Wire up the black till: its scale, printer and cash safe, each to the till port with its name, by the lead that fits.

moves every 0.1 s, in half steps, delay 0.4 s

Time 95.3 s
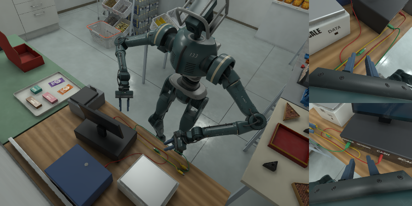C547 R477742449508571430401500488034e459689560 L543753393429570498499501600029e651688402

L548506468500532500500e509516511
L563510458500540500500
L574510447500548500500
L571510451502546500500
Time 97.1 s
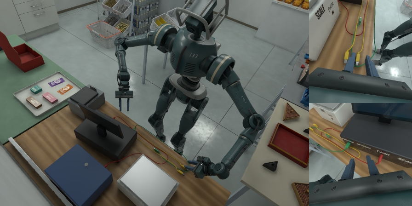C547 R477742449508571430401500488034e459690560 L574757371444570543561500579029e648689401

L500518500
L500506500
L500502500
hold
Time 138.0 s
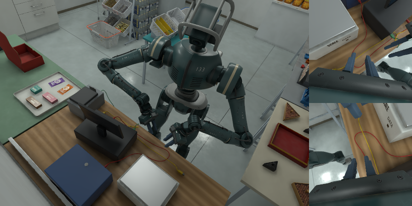C547 R526744415539585463431500428023e447683482 L541734387446584493487499599029e642710390

L566556446502550514500
L555546455502544514500
L540534467501532512500
L526522479501520506500
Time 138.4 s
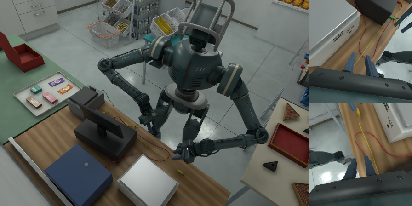C547 R526744415539585463431500428023e447683482 L554746375439578516523497597029e658702392

L513512490500510502500
L505504495
hold
L500500500
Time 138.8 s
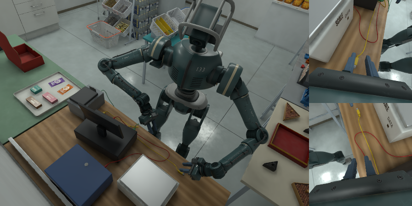C547 R526744415539585463431500428023e447683482 L567756365440571537551499586029e657703392

hold
L500502500
L500510496498504500500
L501520492498508500500
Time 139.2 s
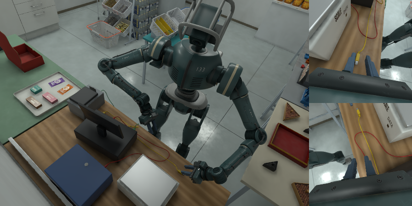C547 R526744415539585463431500428023e447683482 L568757363441570539555500583029e655704391

L501532492500508498500
L499538494
L500530498500502500500
L500518500
hold
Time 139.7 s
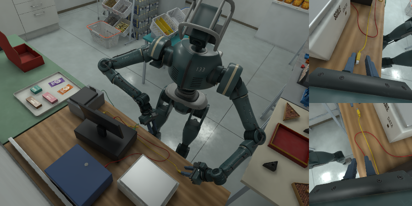C547 R526744415539585463431500428023e447683482 L569759363442571540558500582029e654705391

hold
hold
L500506500
L500512500500500500471
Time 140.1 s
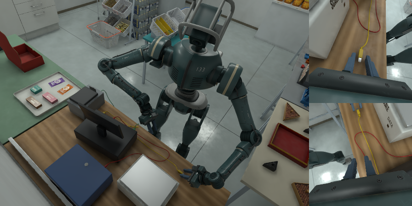C547 R526744415539585463431500428023e447683482 L569766362443571542559500580029e650707391

L500510500
hold
hold
hold
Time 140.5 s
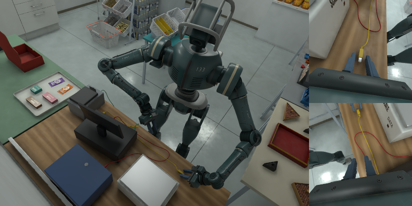C547 R526744415539585463431500428023e447683482 L568767362443571542559500580028e650707391

hold
L500498498
L500486498
L498470502498500502500
L485446512493508511500
R500498500500502498511 L468430522488518520500
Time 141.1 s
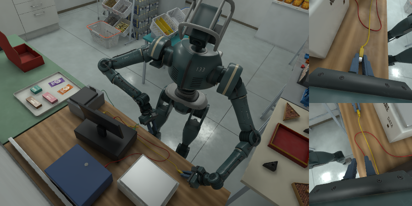C547 R526744415539585463431500428023e447683482 L568768362443571542559500580011e649708391

R497492494503506492500 L450428534480528531500
R492482487506512481500 L435434546475536539500
R487470477508524469500 L428446555473538542500
R484460470511534456500 L424450556471540542500
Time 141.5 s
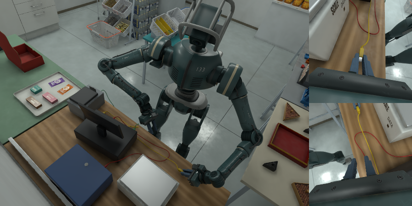C547 R526744415539585463431500428023e447683482 L567761363442570541561504579011e652706391

R486458465512536450500 L424454556473538542500
R487460463514536450500 L424456556475536539500
R491462463514538448500 L433462548478530533500
R495466462512536450500 L448468539483524526500e465508494
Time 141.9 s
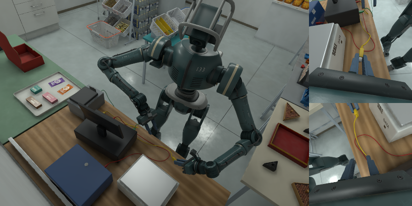C547 R524740412546580462425513435034e446682485 L554747372435562545573534558011e650708392

R503478459511532454500 L469480524490516517500
R513490456510526463500 L485492510497506508500
R527506454506516479500 L494498503
R535518457501506494500 L498500500500500500500
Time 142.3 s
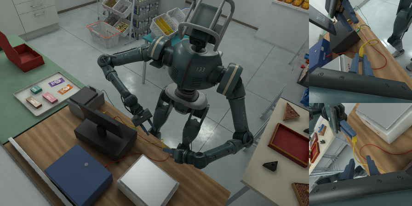C547 R522731404562564455422548461034e445682490 L538738383432553551572564529011e641713392

R529516470 L500500500
R514510484500500500500
R503504494
Re499494494
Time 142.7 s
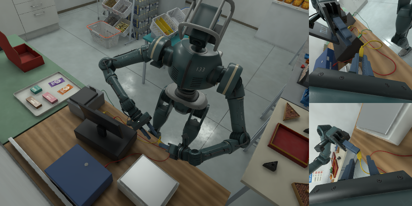C547 R524729395568550446432570479034e448687487 L534735387432550554568571520011e638713391

hold
hold
R507506505
R515510510
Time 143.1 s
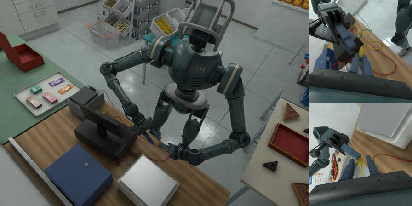C547 R528731390568550446432571480034e450689481 L533735387432550554568571520011e638713391

R524518513
R526522511
R521518508
R513512505
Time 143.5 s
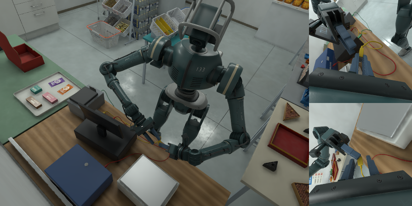C547 R528731391568550446432571480034e450689481 L533735387432550554568571520011e638713391

hold
hold
R500500500
hold
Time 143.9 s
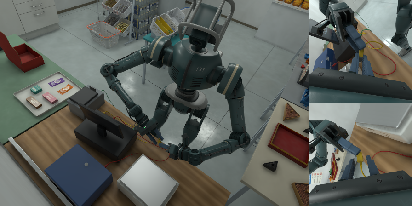C547 R533735393568550446432571480034e451691480 L534735387432550554568571520011e638713391

hold
R502498496
R501498494502500500465
R499498494
hold
R500500500
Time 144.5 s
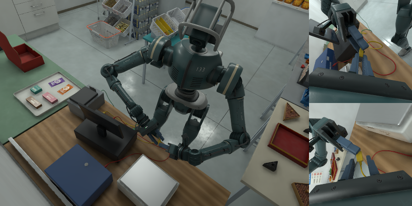C547 R534736393568550446432571480034e451691480 L534735387432550554568571520011e638713391

hold
hold
hold
hold
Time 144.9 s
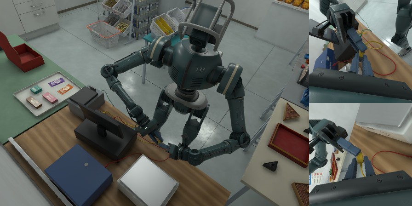C547 R534736392568550447432571480017e451691479 L534735387432550554568571520011e638713391

L500500500500500500516
hold
hold
hold
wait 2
